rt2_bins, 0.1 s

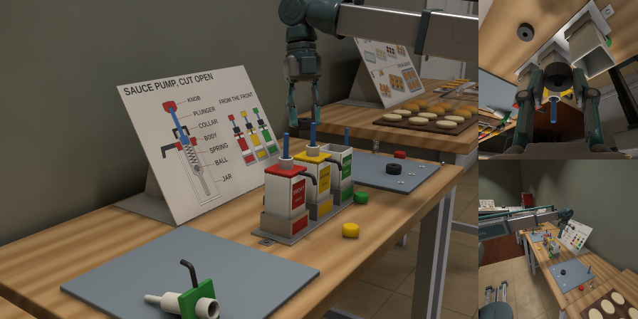R 757 41 181, -18 17 -97, -67 -74 0, 37. Base. Camera 225 993 425, 57 -77 -29, -80 -59 -1

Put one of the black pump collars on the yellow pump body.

0 118 140 143 128 128 116 254 128 128 128
